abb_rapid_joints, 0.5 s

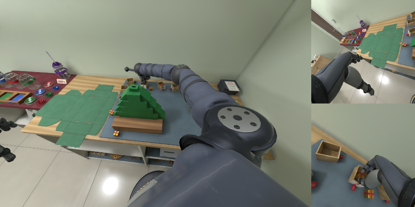R joints 74 38 -91 47 50 -61 78, 704 -452 53, 0 0 -100, 61 -80 0, 6, tips 15 32 124, 16 61 125, 6 44 74, -10 40 65, -22 39 59. L joints 112 56 -90 130 76 -86 74, 459 180 332, 0 0 -100, -100 0 0, 96, tips 15 12 123, 21 -106 124, 4 -106 125, -13 -107 122, -28 -104 102. Torso joints 751. Base. Head -42 50. Camera 107 -51 618, 48 -43 -76, -67 -74 0
T_ROB_R: MoveAbsJ [74.1,37.7,-90.8,47.3,50.1,-60.8,77.8], vmax, fine, tool0;
T_ROB_R: g_MoveTo 6.0;
T_ROB_R: Set_thumb [15.4,31.5,123.9];
T_ROB_R: Set_index [15.8,61.2,124.6];
T_ROB_R: Set_middle [6.3,43.8,73.8];
T_ROB_R: Set_ring [-10.3,40.2,65.1];
T_ROB_R: Set_little [-21.5,39.1,59.2];
T_ROB_L: MoveAbsJ [112.3,55.9,-90.2,129.6,75.8,-85.8,74.3], vmax, fine, tool0;
T_ROB_L: g_MoveTo 96.0;
T_ROB_L: Set_thumb [15.1,12.0,123.1];
T_ROB_L: Set_index [21.1,-105.7,124.2];
T_ROB_L: Set_middle [4.0,-106.2,125.3];
T_ROB_L: Set_ring [-12.5,-106.9,121.5];
T_ROB_L: Set_little [-28.1,-104.4,102.2];
Set_torso [750.9];
Set_base [0.0,0.0,0.0];
Set_head [-41.8,49.9];

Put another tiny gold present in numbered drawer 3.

T_ROB_R: MoveAbsJ [75.2,38.4,-90.4,49.1,50.3,-63.3,77.7], vmax, fine, tool0;
T_ROB_R: g_MoveTo 1.4;
T_ROB_R: Set_thumb [15.6,37.8,122.2];
T_ROB_R: Set_index [15.8,58.7,123.7];
T_ROB_R: Set_middle [6.3,43.9,72.3];
T_ROB_R: Set_ring [-10.3,40.2,64.3];
T_ROB_R: Set_little [-20.6,39.3,57.7];
T_ROB_L: MoveAbsJ [112.3,56.0,-90.2,129.7,75.8,-85.8,74.3], vmax, fine, tool0;
